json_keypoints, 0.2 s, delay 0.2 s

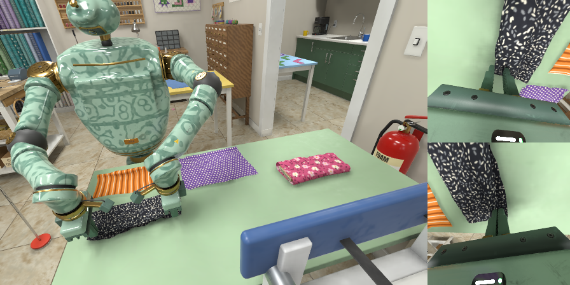R 561 -87 828, -21 0 -98, 98 4 -21, 2. L 545 146 826, -20 0 -98, -98 -5 20, 19. Base. Camera 1028 181 1338, -84 18 -51, 24 97 -5
{"right": {"points": [585.9, -86.2, 945.2, 550.0, -87.1, 830.2, 571.1, -86.2, 825.6]}, "left": {"points": [568.9, 145.9, 943.9, 525.6, 145.1, 830.3, 563.8, 147.2, 822.5]}, "base": [0.0, 0.0, 0.000]}

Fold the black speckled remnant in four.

{"right": {"points": [585.9, -86.1, 945.2, 538.2, -87.5, 832.8, 582.7, -85.7, 823.1]}, "left": {"points": [569.4, 145.9, 944.3, 522.9, 145.0, 831.4, 567.6, 147.4, 822.2]}, "base": [0.1, -0.1, 0.000]}
